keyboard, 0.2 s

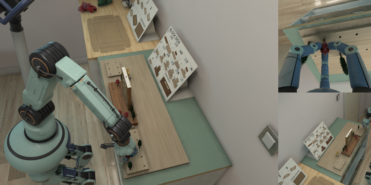R -33 950 454, 11 99 3, 43 -7 90, 17, tips 0 -16 146, 14 8 145, -14 9 146. Base. Camera 1033, 2 74 67, 100 -2 0

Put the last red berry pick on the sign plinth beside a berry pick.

> r11 x15 thumb 0 2 -2 index -3 -1 -3 middle 2 -2 -3
